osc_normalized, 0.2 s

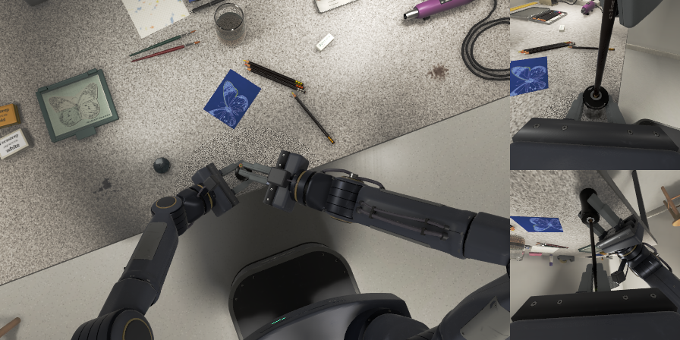R 530 6 167, 56 67 -50, -76 65 1, 7. L 538 12 34, 20 -81 -56, -97 -24 0, 37. Camera 453 21 1003, 8 -4 -100, -35 -94 0

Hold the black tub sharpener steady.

[-0.003, -0.003, -0.054, 0.000, 0.000, 0.000, 1.00, 0.000, 0.000, 0.000, 0.000, 0.000, 0.000, 1.00]
